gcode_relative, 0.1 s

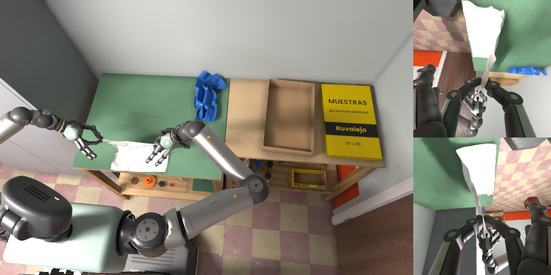R 473 -126 1038, 3 71 -71, -100 3 -1, 0, tips 0 -5 146, 23 87 140, 0 10 148, -23 88 140. L 480 146 1036, -1 -71 -71, 100 -3 1, 0, tips 0 8 146, 23 -87 140, 0 -7 149, -23 -87 140. Base. Camera 1 -467 2150, 42 10 -90, 10 -99 -6

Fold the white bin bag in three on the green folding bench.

T1 G91 G1 X0.5 Y0.1 Z-0.3 A0.0 B0.0 C0.0 S0.6
T2 G91 G1 X1.0 Y0.1 Z0.1 A0.0 B0.0 C0.0 S0.4
